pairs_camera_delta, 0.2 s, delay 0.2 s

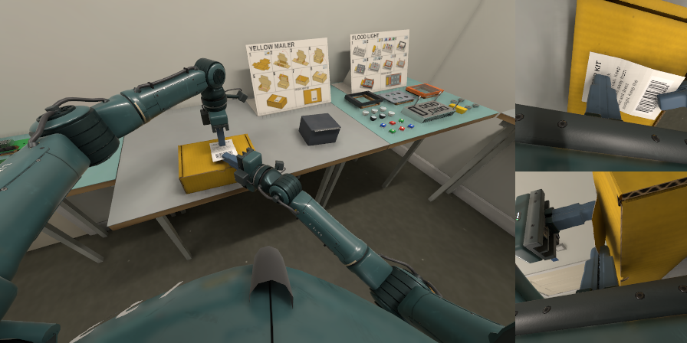R -90 -41 554, -75 -40 52, 7 74 67, 0. L -118 -99 614, 1 70 72, 28 69 -67, 0. Base. Head 3 46. Camera 1260, 0 -70 -72

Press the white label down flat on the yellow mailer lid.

R: position x=-1 y=+0 z=+0 rotation rx=+0.0 ry=-0.4 rz=-0.3 grip=+13 | L: position x=+0 y=+8 z=+9 rotation rx=+0.1 ry=+0.0 rz=+0.0 grip=+1 | base forward=+0 left=+0 turn_left=+0.0 | head pan=-0.1 tilt=+0.0
